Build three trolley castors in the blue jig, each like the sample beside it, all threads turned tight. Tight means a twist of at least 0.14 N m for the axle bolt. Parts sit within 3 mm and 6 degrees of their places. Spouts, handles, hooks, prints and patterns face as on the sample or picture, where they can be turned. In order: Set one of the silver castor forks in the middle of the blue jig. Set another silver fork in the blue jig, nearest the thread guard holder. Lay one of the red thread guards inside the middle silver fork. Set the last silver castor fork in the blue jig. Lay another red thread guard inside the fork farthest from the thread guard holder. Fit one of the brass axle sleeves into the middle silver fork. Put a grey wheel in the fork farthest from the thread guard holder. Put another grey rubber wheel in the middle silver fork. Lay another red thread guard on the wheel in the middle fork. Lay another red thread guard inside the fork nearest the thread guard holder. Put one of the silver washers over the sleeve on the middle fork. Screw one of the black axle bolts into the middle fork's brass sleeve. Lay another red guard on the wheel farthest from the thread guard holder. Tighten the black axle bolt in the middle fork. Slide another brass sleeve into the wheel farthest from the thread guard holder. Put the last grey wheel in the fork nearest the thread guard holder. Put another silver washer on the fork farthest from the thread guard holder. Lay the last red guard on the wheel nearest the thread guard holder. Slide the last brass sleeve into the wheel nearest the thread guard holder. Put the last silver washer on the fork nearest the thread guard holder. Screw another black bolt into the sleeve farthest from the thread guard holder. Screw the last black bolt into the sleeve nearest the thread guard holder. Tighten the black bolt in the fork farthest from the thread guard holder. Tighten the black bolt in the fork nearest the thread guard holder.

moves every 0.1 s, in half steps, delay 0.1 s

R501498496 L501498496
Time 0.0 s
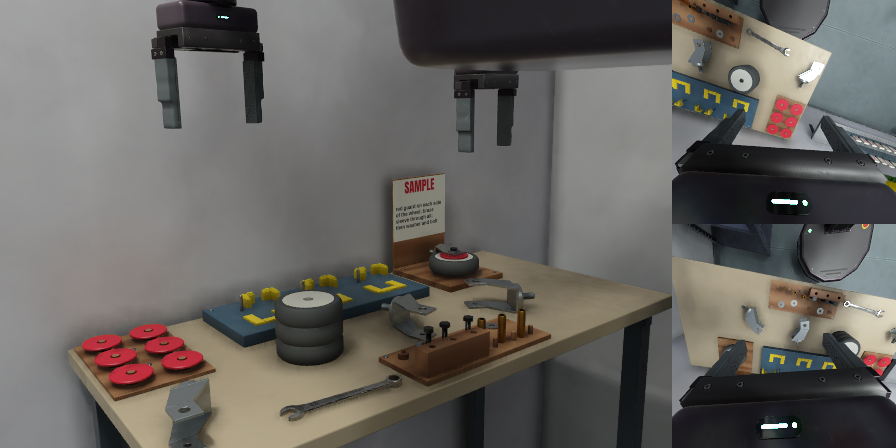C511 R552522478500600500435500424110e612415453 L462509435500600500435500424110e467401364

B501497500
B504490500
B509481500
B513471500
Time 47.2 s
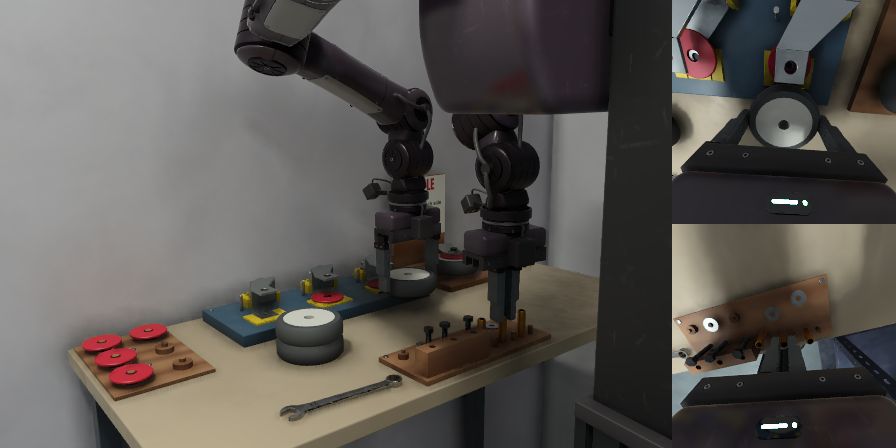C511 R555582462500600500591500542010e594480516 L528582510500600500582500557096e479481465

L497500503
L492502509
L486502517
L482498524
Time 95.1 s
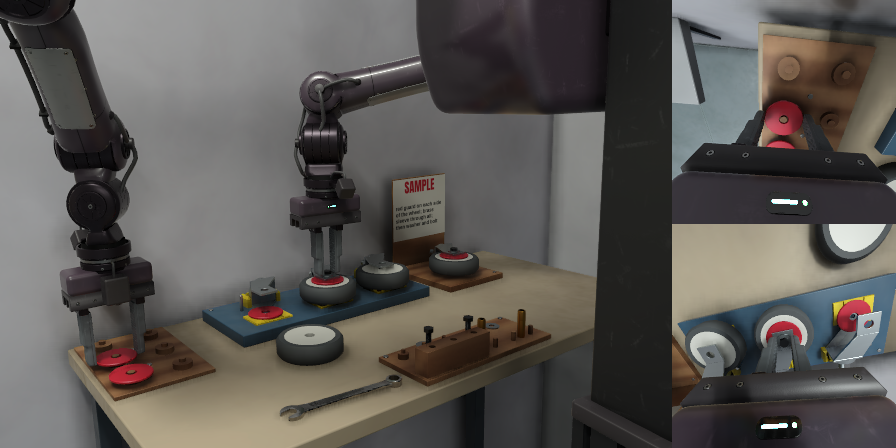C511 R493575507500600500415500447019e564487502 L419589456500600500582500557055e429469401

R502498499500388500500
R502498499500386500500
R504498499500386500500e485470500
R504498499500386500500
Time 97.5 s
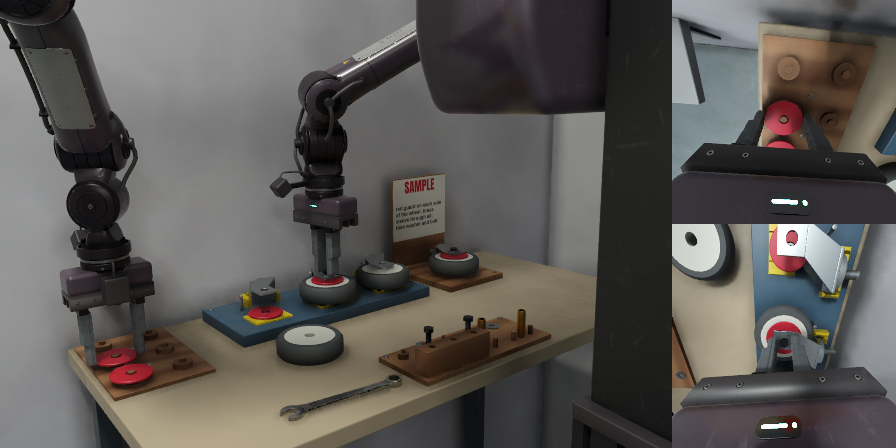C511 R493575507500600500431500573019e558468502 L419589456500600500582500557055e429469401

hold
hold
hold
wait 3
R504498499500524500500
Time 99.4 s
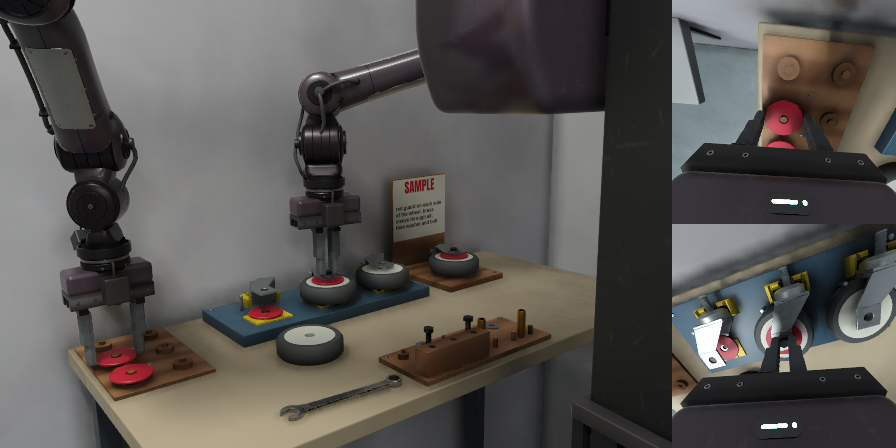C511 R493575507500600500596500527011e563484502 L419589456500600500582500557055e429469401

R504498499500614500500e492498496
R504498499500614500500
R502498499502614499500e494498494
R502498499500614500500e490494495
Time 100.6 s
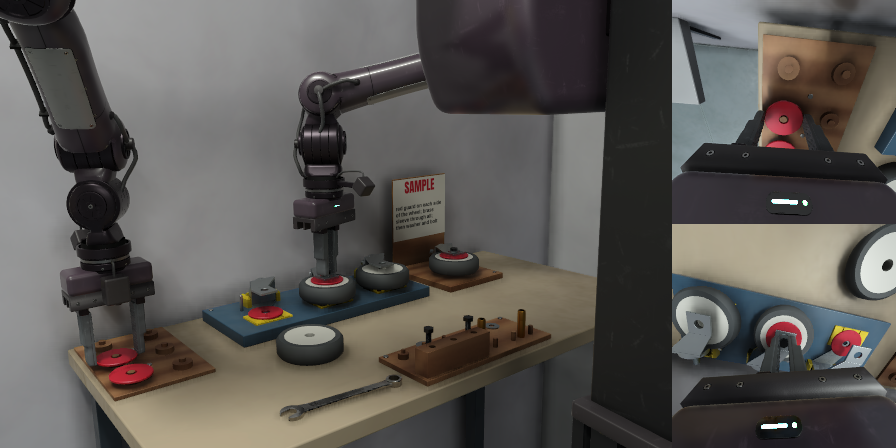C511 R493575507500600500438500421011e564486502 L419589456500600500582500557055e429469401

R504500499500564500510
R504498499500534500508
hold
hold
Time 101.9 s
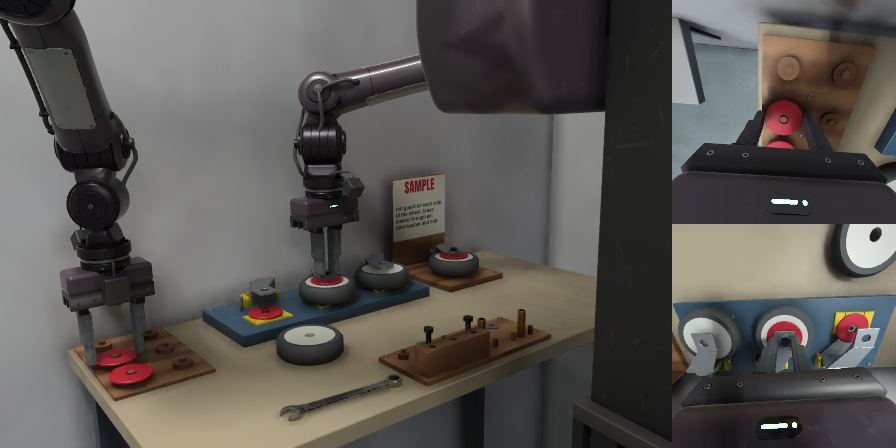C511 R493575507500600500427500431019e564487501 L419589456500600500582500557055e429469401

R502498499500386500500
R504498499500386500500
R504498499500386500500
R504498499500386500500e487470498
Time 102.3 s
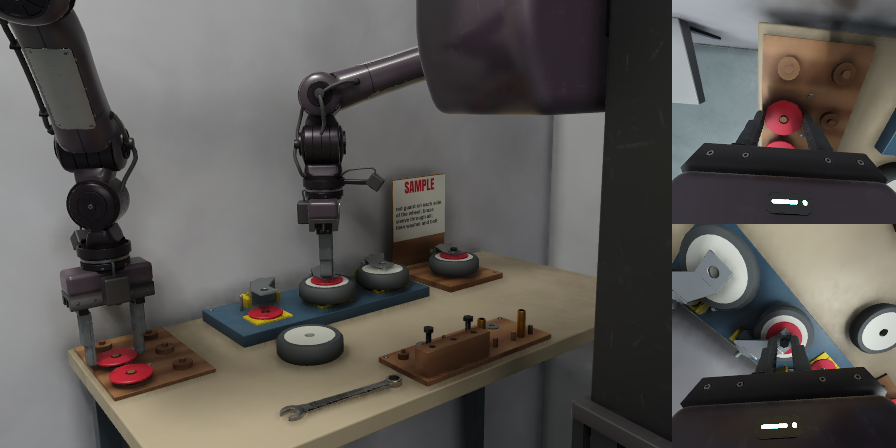C511 R493575507500600500495500400019e562481503 L419589456500600500582500557055e429469401

R503498497500388500500
R504498499500388500500
R504498499500386500500
R502498499500386500500
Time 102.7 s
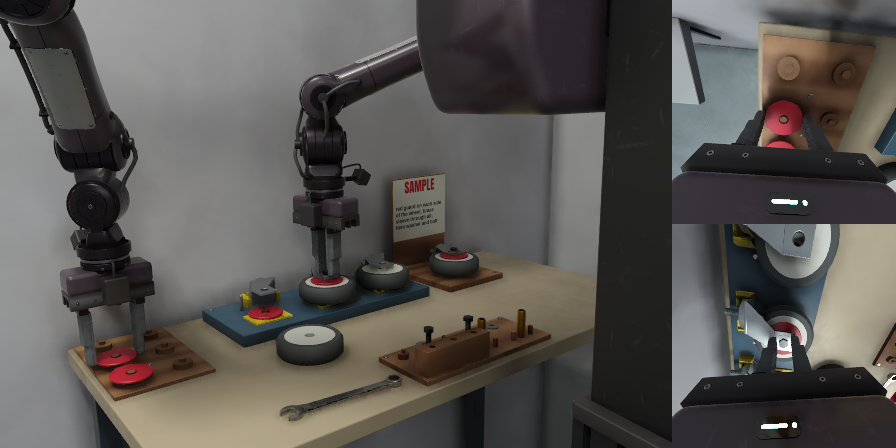C511 R493575507500600500580500440019e561475503 L419589456500600500582500557055e429469401

R501498497500386500500e482468489
R504498499500386500500e487478492
R504498499500388500500e494494494
R504498499500388500500e496500495
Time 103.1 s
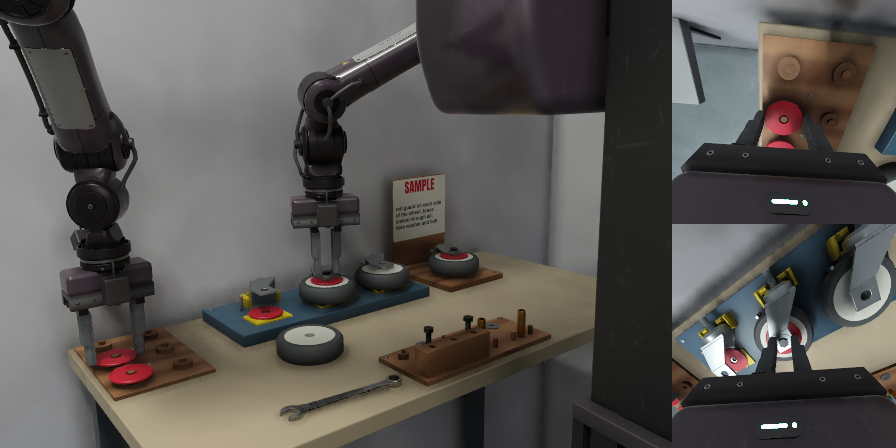C511 R493575507500600500597500523019e558469502 L419589456500600500582500557055e429469401

R504498499500386500500e496502495
R504498499500386500500e496500495
R504498499500388500500e494502495
R504498499500388500500e497508497
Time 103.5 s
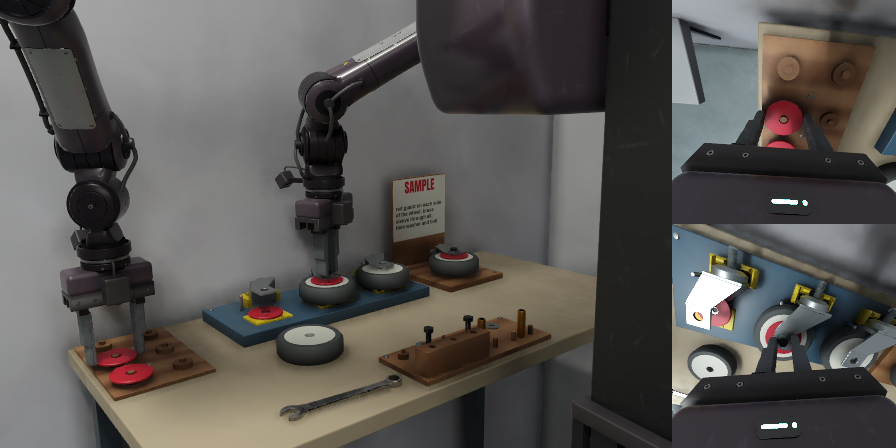C511 R493575507500600500545500590019e558468502 L419589456500600500582500557055e429469401

R504498499500386500500e499504496
R504500499500386500500e496502495
R502500499500392500500e494504494
R502498499500414500500
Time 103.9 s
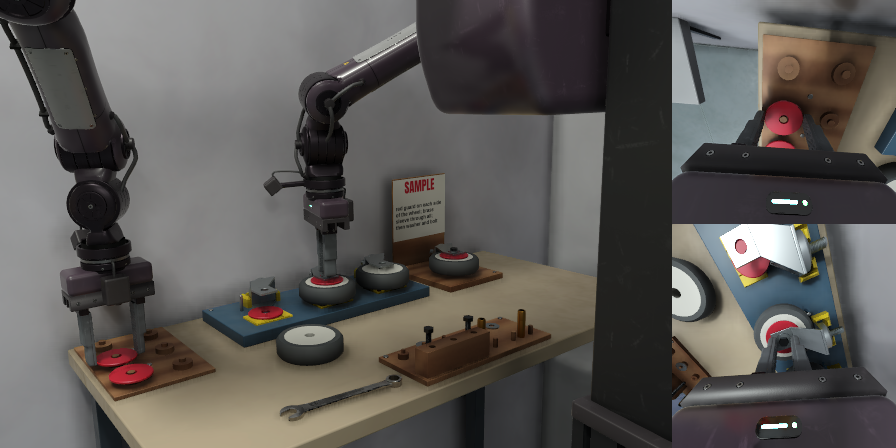C511 R493575507500600500461500592019e558468502 L419589456500600500582500557055e429469401

R504498499500442500481e494502495
R504498499500468500500
R504498499498484501500
hold
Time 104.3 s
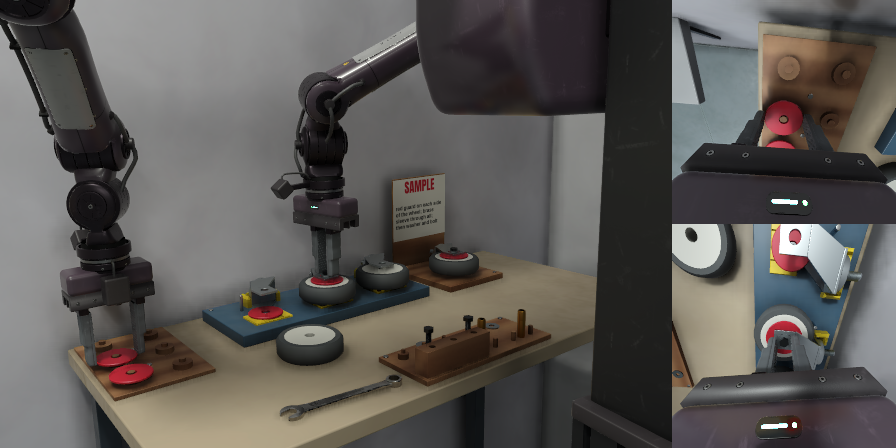C511 R493576507500600500429500571019e558468502 L419589456500600500582500557055e429469401

hold
hold
hold
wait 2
R504498499500524500500
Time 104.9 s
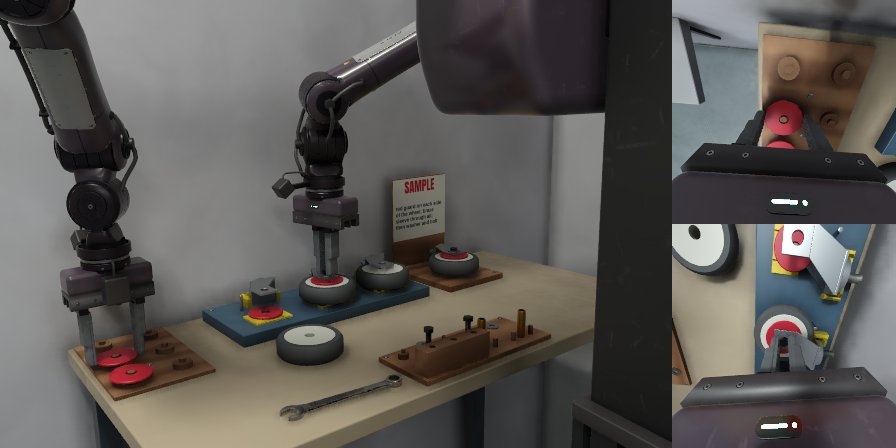C511 R493575507500600500428500569011e558468502 L419589456500600500582500557055e429469401

R504496499500552500500
R504496499500580500500
R504498499502602499500
R504498499502612499500
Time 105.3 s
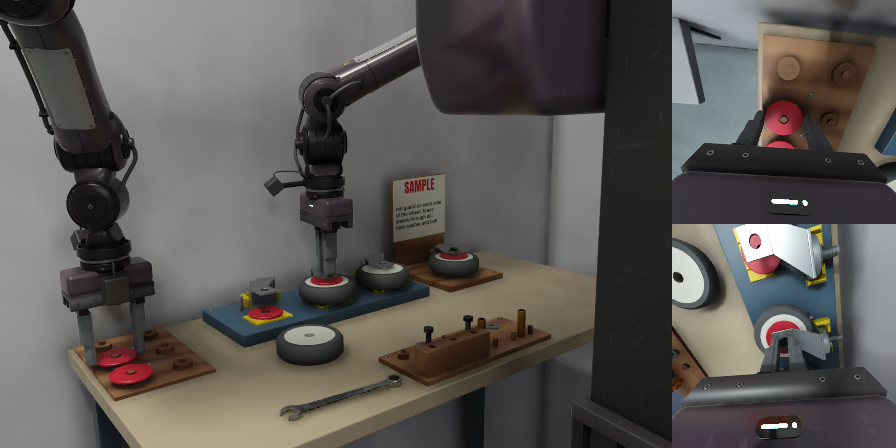C511 R493575507500600499458501591011e559471503 L419589456500600500582500557055e429469401

R504498499500608500500
R504498499500582500500
R504498501500552500500
R504498501500540500500
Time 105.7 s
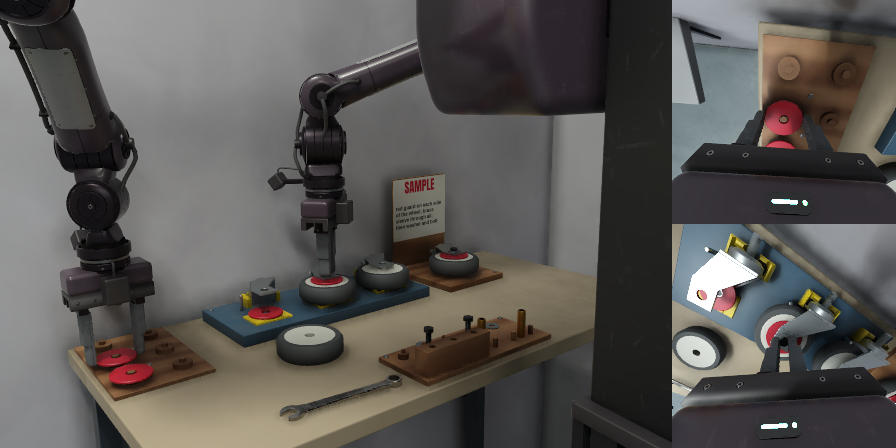C511 R493575507500600500532500595011e561477503 L419589456500600500582500557055e429469401

R504498501502538499500
R504498501502536499500
R504498501500542500500
R503498501500570500500
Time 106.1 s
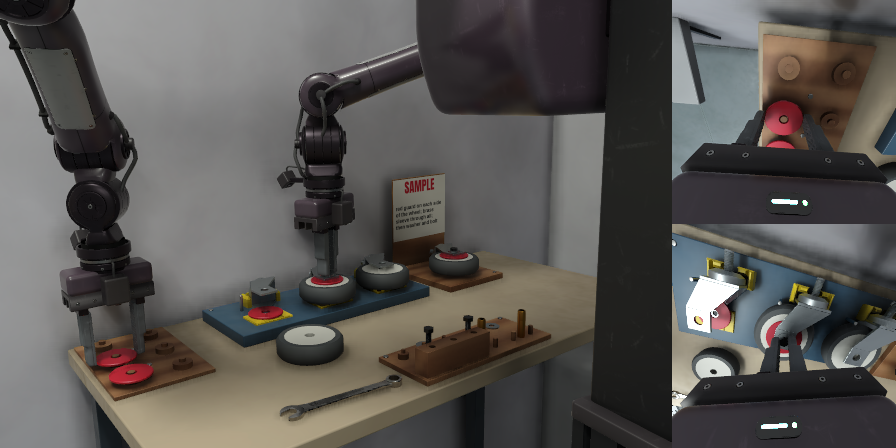C511 R493575507500600500558500581011e562479503 L419589456500600500582500557055e429469401

R503498501502598499500
R503498501502610499500
R504498501502614499500
R504500501503614501500e496510495
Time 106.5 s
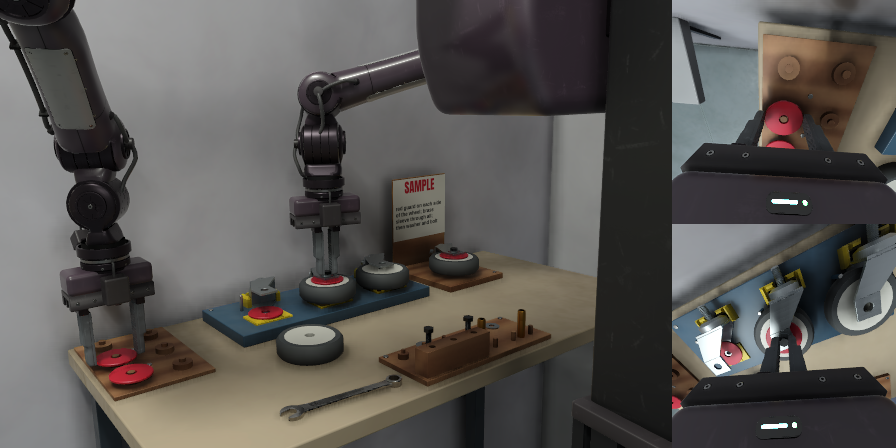C511 R493575507500600499599500516011e563483502 L419589456500600500582500557055e429469401

R504498499500500500500e494500495
hold
hold
hold
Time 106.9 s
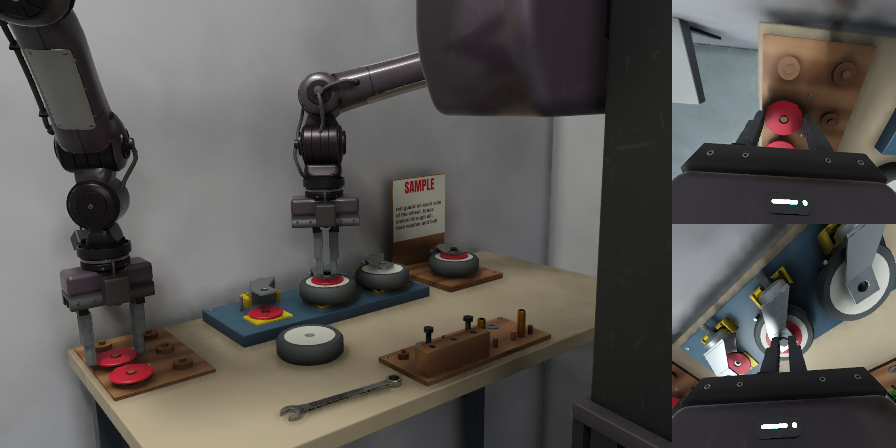C511 R493575507500600499600500504011e563485502 L419589456500600500582500557055e429469401

hold
R504498499500500500500
R504498499500518500500
R504500499500540500500e494500494
R504500501500550500500
R506500500500548500500e490500495
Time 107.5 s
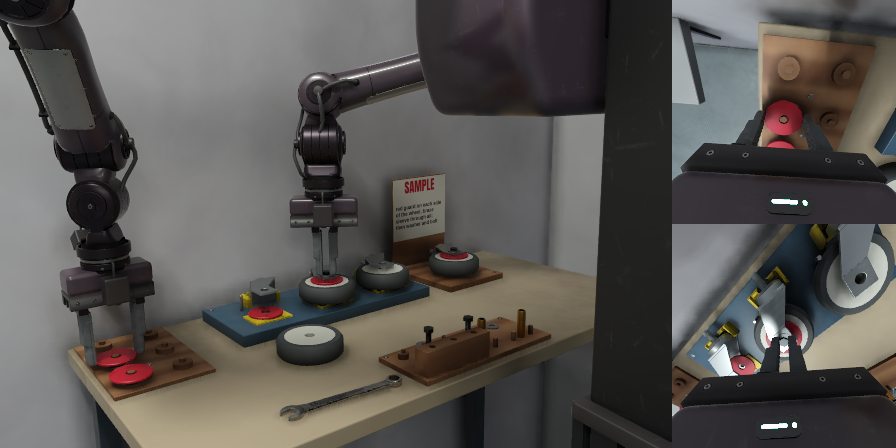C511 R492575507500600499599500490011e563485502 L419589456500600500582500557055e429469401

R506500500500530500500
R506500500500512500500
hold
hold
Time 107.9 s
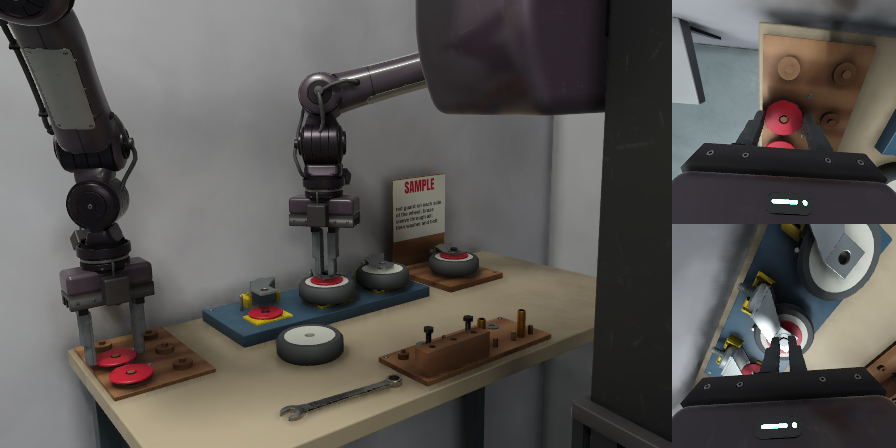C511 R492575507500600499595500469012e564485502 L419589456500600500582500557055e429469401

R504500499502524499500
R504500499502546499500
R504500499500552500500e487500493
R504500499500550500500
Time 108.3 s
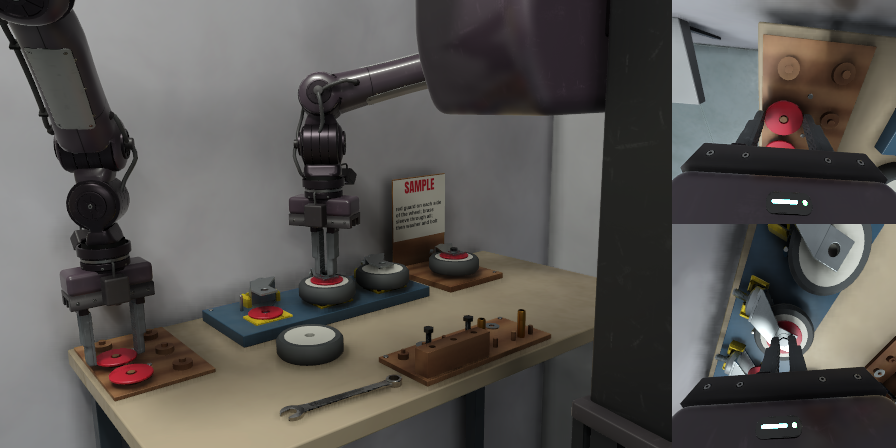C511 R492575507500600500589500454012e564486502 L419589456500600500582500557055e429469401

R504500499500532500500
hold
hold
R504500499500504500510
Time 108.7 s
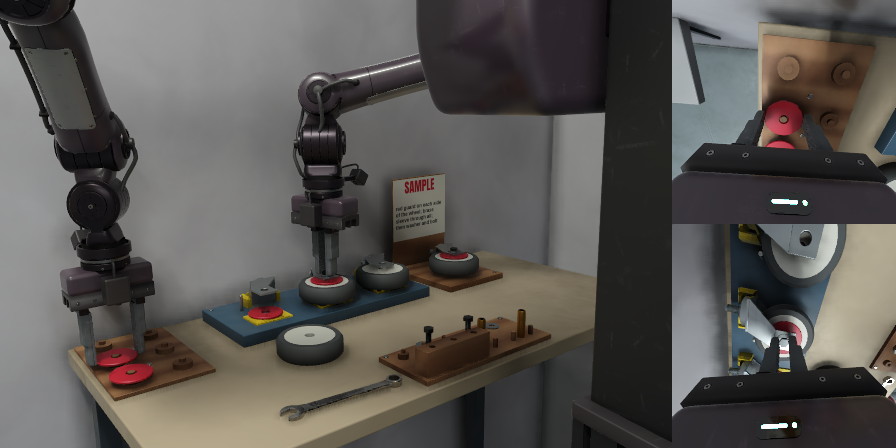C511 R493575507500600500576500435013e563486502 L419589456500600500582500557055e429469401

R502498499500502500507 L502496499
R502498499500502500500
hold
R503498497
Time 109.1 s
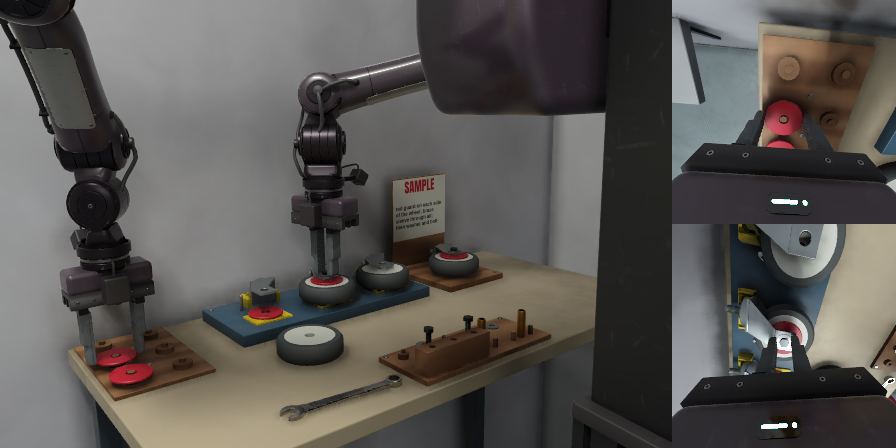C511 R492575507500600500576500435019e563486502 L419588456500600500582500557055e429469401

L504494499
L506482500
R503496497 L509464503
R504484499e492482502 L531448513
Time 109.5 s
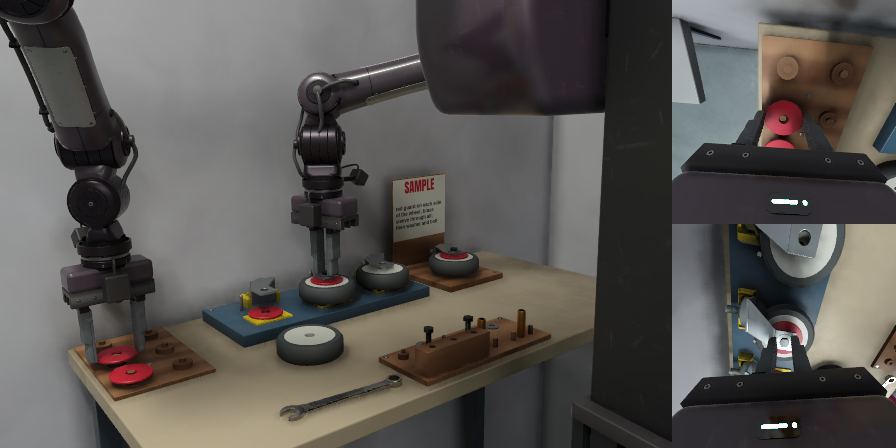C511 R492575507500600500575500434020e563486502 L419587456500600500582500557055e429468400

R508472498500498500500e497466509 L562442525
R527472485500490500500e517466522 L589448537
R548480472501480502506e534464533 L607462548
R573488460500466500500e550462539 L615474552
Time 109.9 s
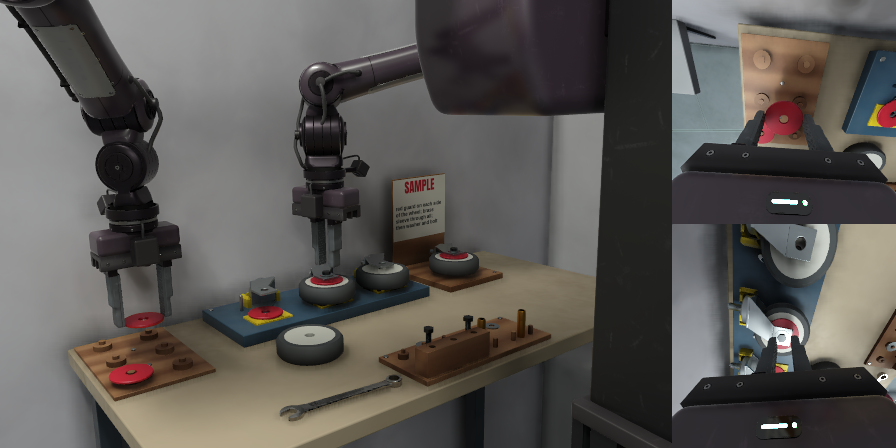C511 R494571506500600500578500437020e565481505 L431576462500600501582499557055e429465399

R593492450500456500500e563470539 L617482553
R602496443500450500500e567482533 L619488551
R603496440499446498500 L617490551
R600496439499444498500 L617494551
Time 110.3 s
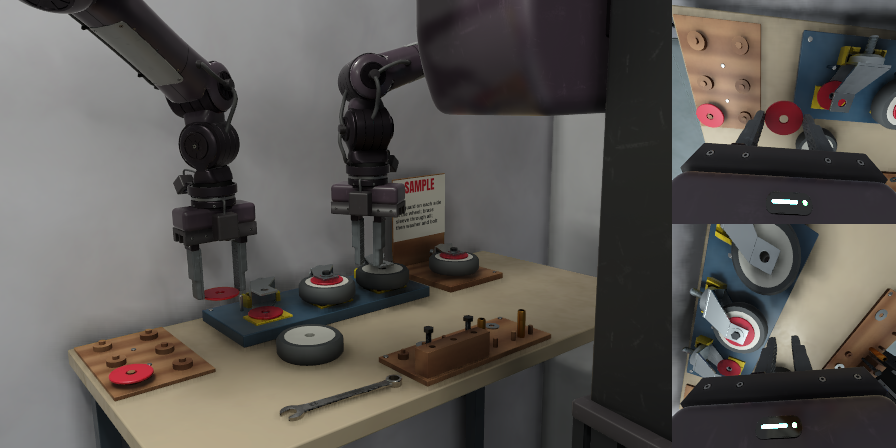C511 R510569497499600501591501459021e580474514 L453572472500600500582500557055e431465415

R600498439500442500500 L617498551
R603500440498442501500 L615498554e552514599
R603504440497442499500 L616500556e562514598
R603506440499444498500 L616500556e574514596
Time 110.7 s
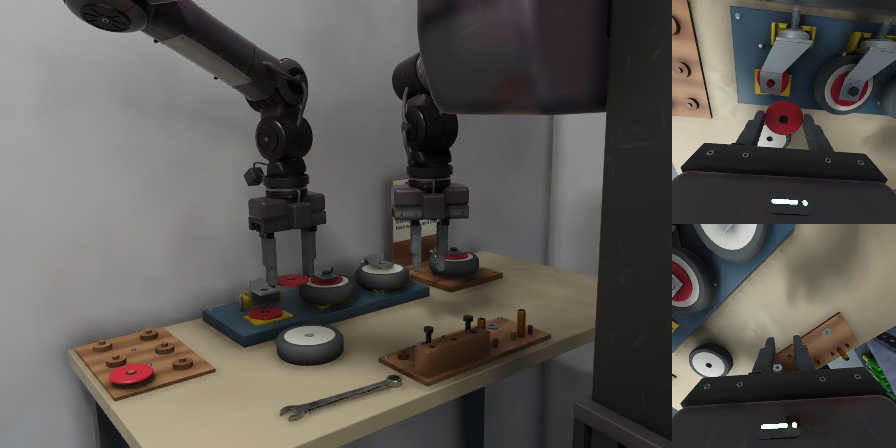C511 R535569483499600500600501507026e594472518 L482571486500600500582500557055e440468436

R600510444500448500500 L614502556e579518586
R589516449500456500500 L613504559e590522581
R572520456500466500500e541522498 L609508560
R547524470500478500500 L597512562
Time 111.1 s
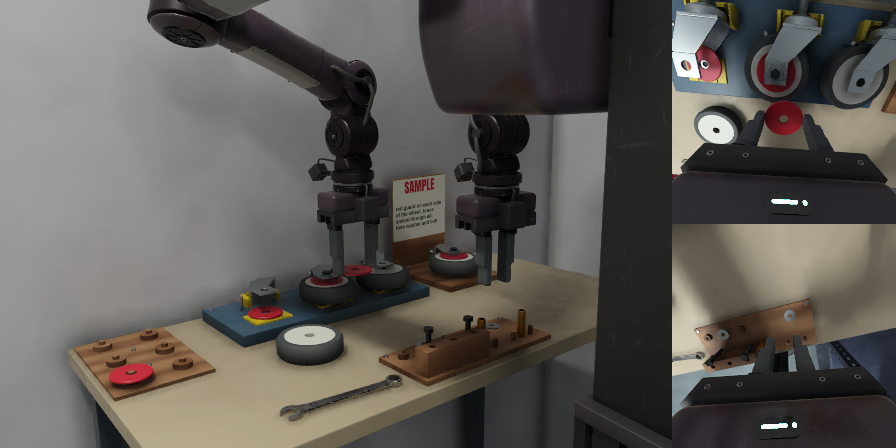C511 R555571472500600500591500542026e604473519 L504572498500600500582500557055e457472455

R524522484500488500500 L579516557
R508512491 L546518546
R501504496 L516516531
L500508515
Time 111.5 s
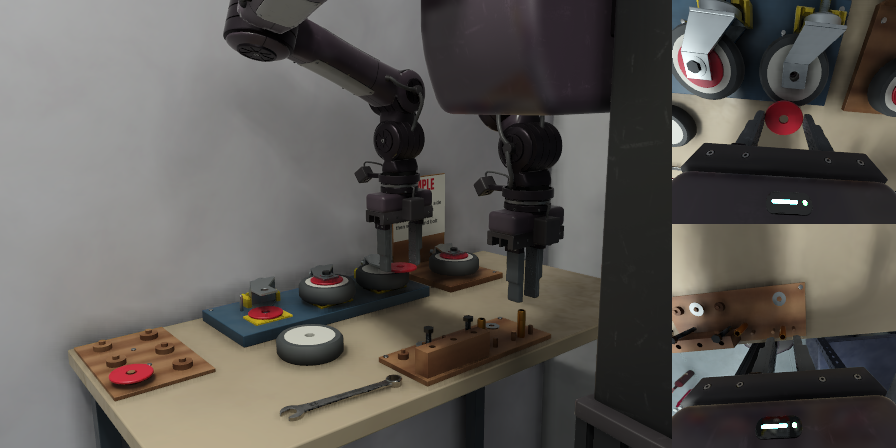C511 R564576467499600500583501556026e608477518 L525575511500600499582500557055e476476466

L498502501
hold
hold
hold
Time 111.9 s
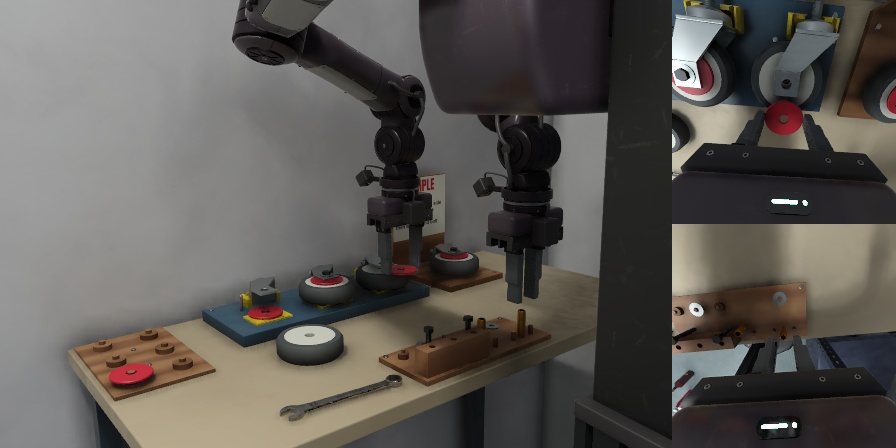C511 R564576467499600500583501555026e608477518 L525577514500600500582500557055e478477466

L499498498
R497500499 L497498497
R495500497
hold
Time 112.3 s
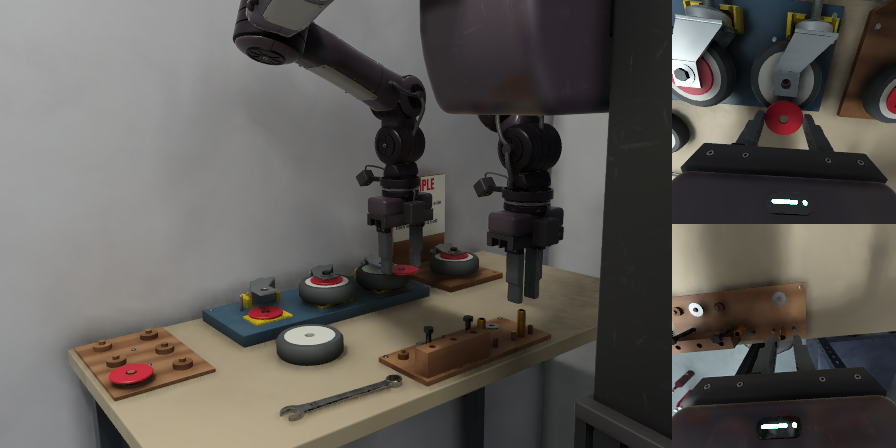C511 R564576467499600500583501555026e608477518 L525577514500600500582500557055e478477466

L499500496
hold
hold
L496502501
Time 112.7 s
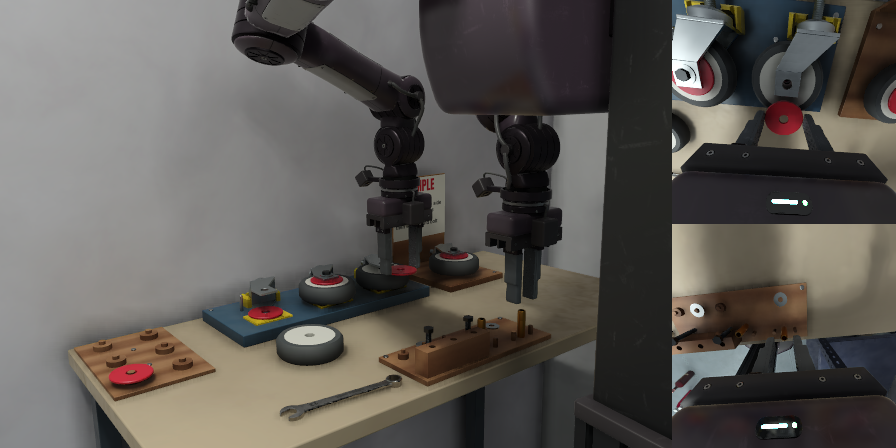C511 R564576467499600500583501555026e608477518 L525577514500600500582500557055e478477466

L492504509
L485504517
R499502498 L479500526501500502500
R499512498 L476498531
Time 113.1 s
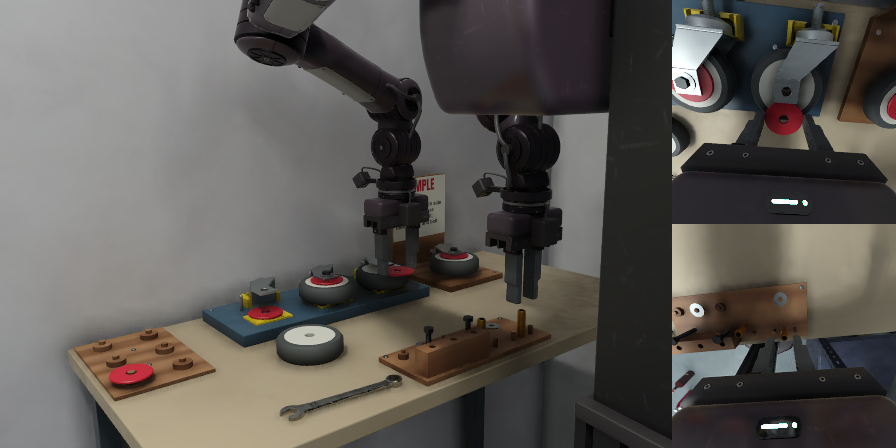C511 R564576467499600500583501555026e608477518 L523578517500600500582500557055e479477466

R499522498 L477498532
R499524496 L481498525500500500500
R499518496500500500475 L488498514500500500510
R501510496 L493498504500500500508
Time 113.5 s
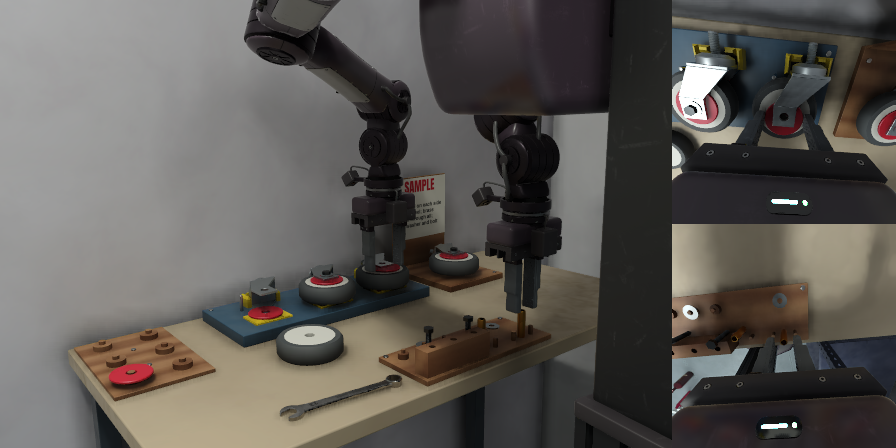C511 R564580467499600500583501555026e608480517 L518578524500600500582501557055e482477468

hold
L501500496
hold
hold
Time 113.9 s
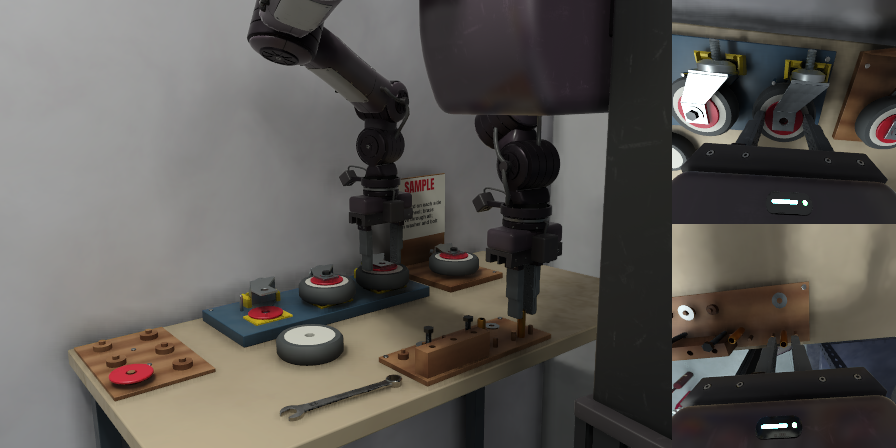C511 R564582466499600500583501555013e608480517 L518578525500600499582501557055e483477468

hold
hold
L499496496
L498484494
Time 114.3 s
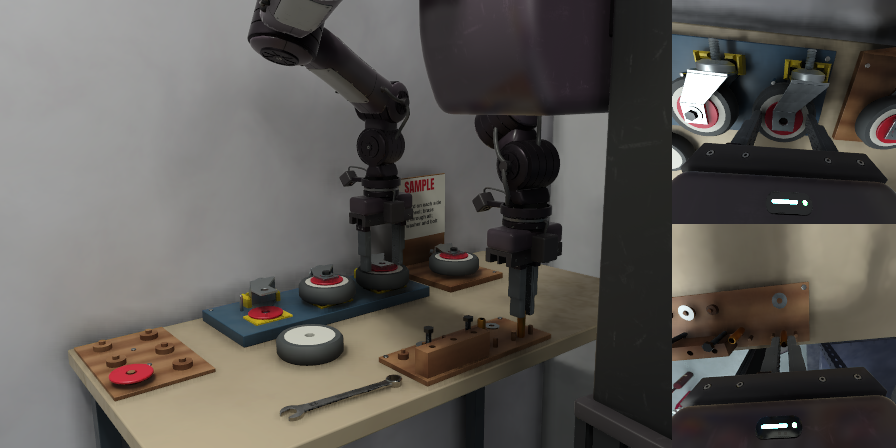C511 R564582467499600500583501555010e608480517 L518578525499600499582501557063e483477468

R497496499 L494472487
R497482499 L483468466
R494464502 L469472441500500500540
R480442517 L455478418500500500540
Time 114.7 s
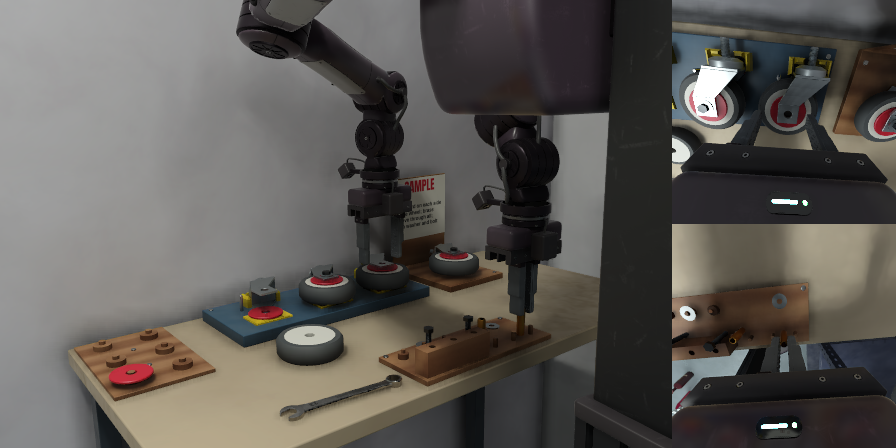C511 R564581467499600500583501555010e608479517 L517574523499600500582501557063e477474466

R466430538 L448486401500500500540e409486449
R450438562501498497500 L446492395500500500540e416486445
R437452579 L447496393500502500537
R429468587 L448500395
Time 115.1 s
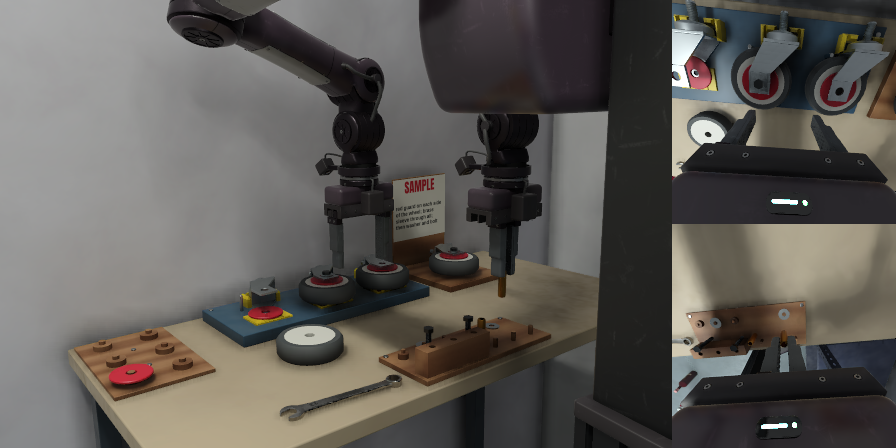C511 R558569473499600500583501556010e608469519 L507570504499600500582501557080e457471455

R426482592e477478501 L449504397
R426492592e466484500 L450512394
R426498592e461490497 L451518398
R426500592 L458530413
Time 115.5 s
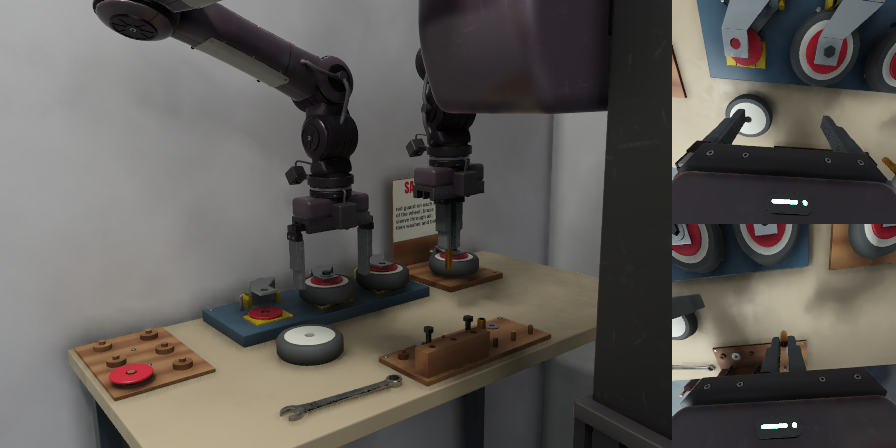C511 R540563496501600500583500556010e603464519 L494572478499600500583500556110e441470438

R428502592501498502500 L468538432
R434506584 L481538458
R446508574 L493530483
R462510554 L500518494
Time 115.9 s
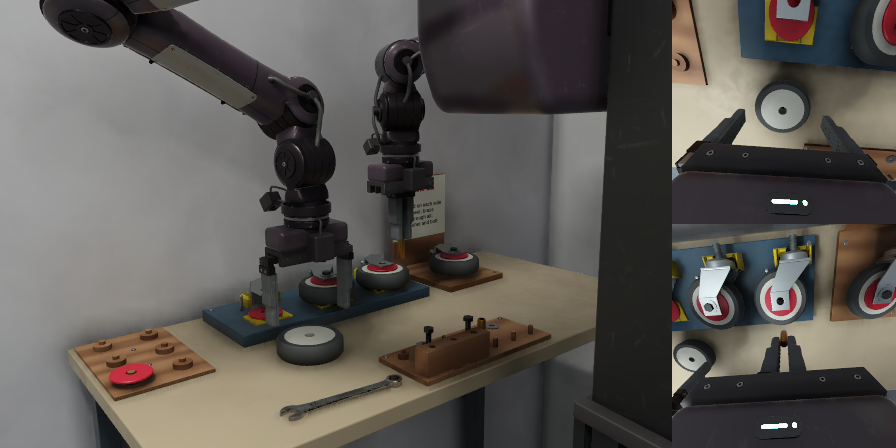C511 R525563514500600499582500557010e591464518 L486578464499600500583500556110e435473425

R479510532
R493506513
hold
hold
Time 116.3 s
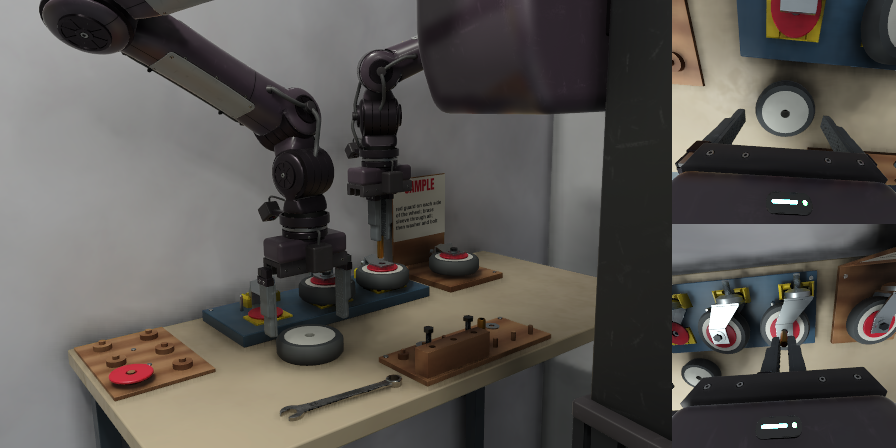C511 R517566525500600499582500557010e585465516 L486582463499600500583501556110e435474425

hold
R502498499
hold
R504498499
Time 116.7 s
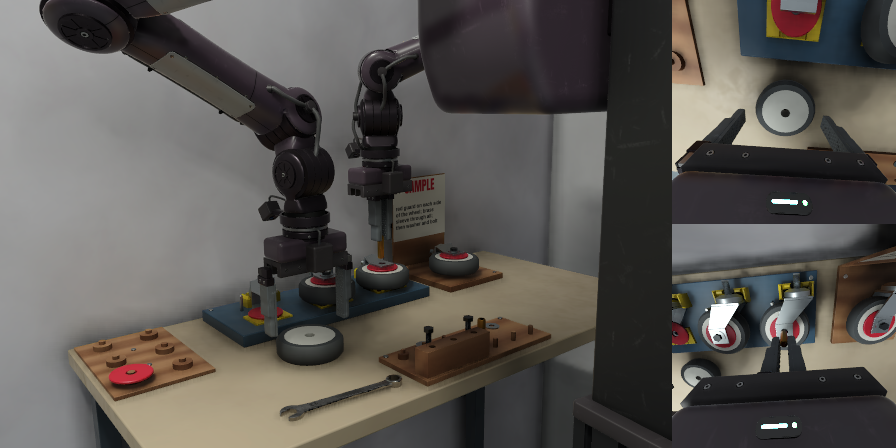C511 R517566524500600500582500557010e585465516 L486582463499600500583501556110e435474425

L504498501
hold
R504498499
hold
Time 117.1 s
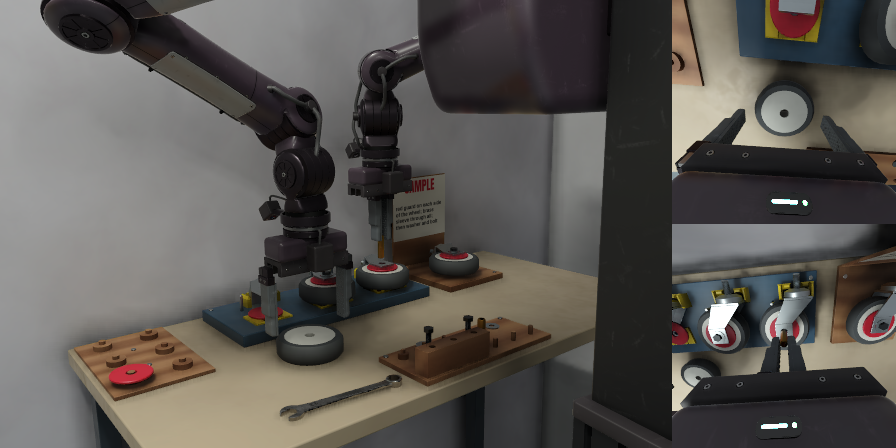C511 R517566524500600500582500557010e585465516 L486582463499600500583500556110e435474425

hold
R503502497 L502510499
R505508496 L502522499
R505514496 L504530499
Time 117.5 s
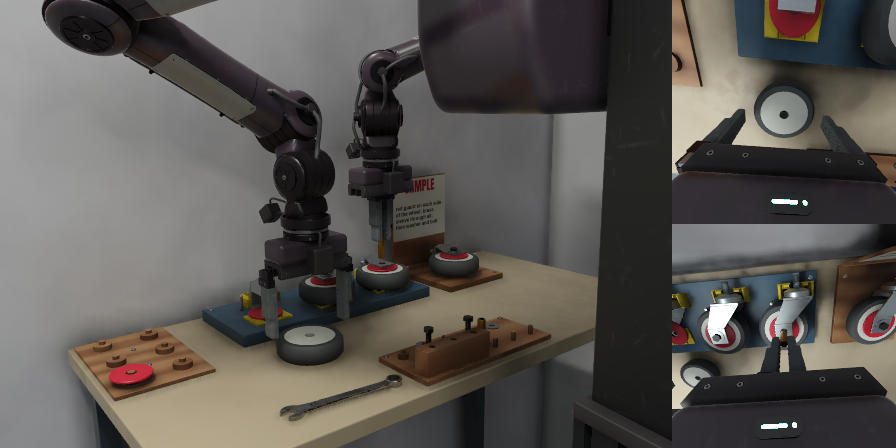C511 R518566524500600500582500557010e585465516 L486583463499600500583500556110e435475425

R504520499 L502532499
R504524499 L502526499
R504520499 L502516499
R502510499 L501508497
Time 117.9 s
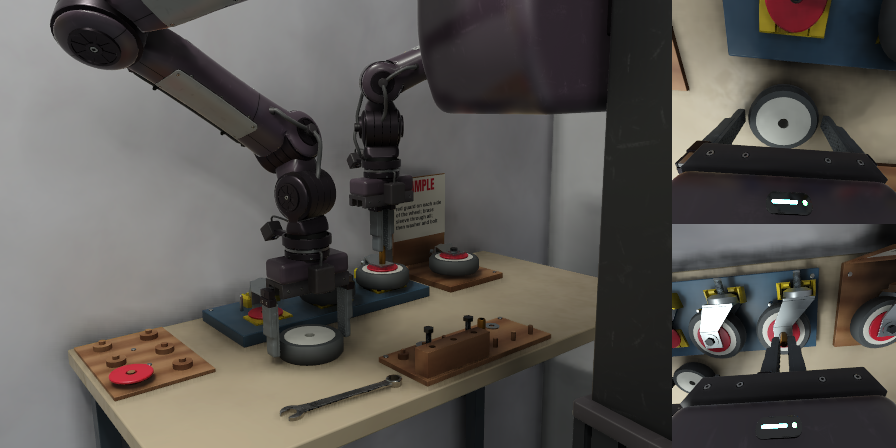C511 R518571524500600500582500557010e584468516 L486590463499600500583500556110e437478427

R502502499
hold
L502498499500500500480
hold
hold
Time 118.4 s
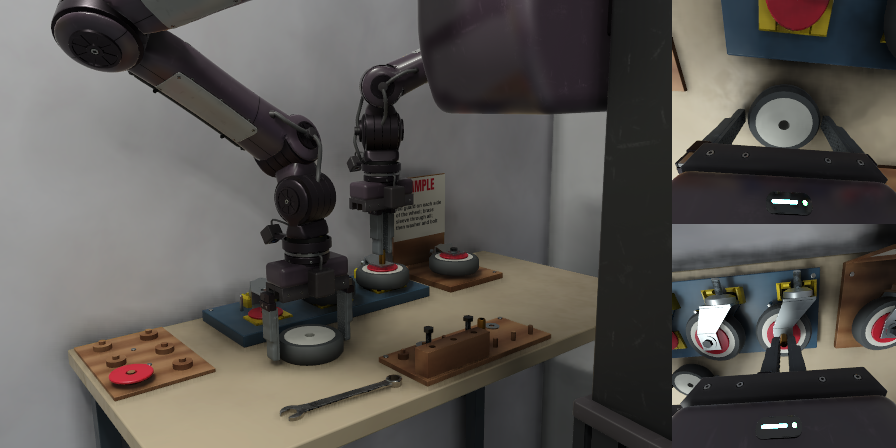C511 R518572524500600500582500557010e584469516 L486590463499600500583501556110e437479427

hold
hold
hold
L504498499500500500493
L504498499500500500504
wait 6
L502496499
L500482500
